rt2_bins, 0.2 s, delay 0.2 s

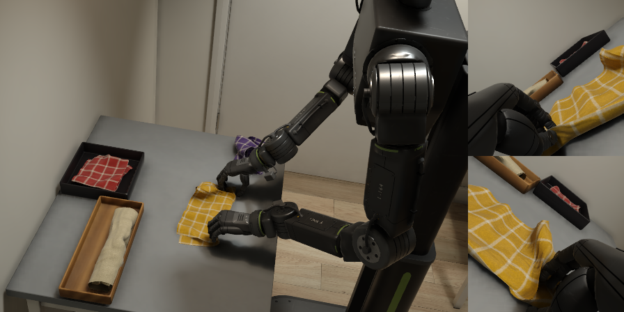R 353 -102 16, 9 9 -99, 99 -6 9, 31, tips 12 17 104, 18 60 105, 3 61 105, -11 61 103, -23 63 92. L 363 70 25, 43 -10 -90, -90 -1 -44, 0, tips 14 -40 102, 17 -50 105, 4 -47 104, -10 -43 102, -23 -45 92. Base. Camera 286 1093 1111, 5 -78 -63, -98 -15 11

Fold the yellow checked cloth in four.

0 128 128 128 128 128 128 186 128 129 128 128 127 128 128 127 128 128 126 128 128 126 128 128 128 128 128 128 128 255 128 128 128 128 128 128 128 128 128 128 128 128 128 128 128 128 128 128
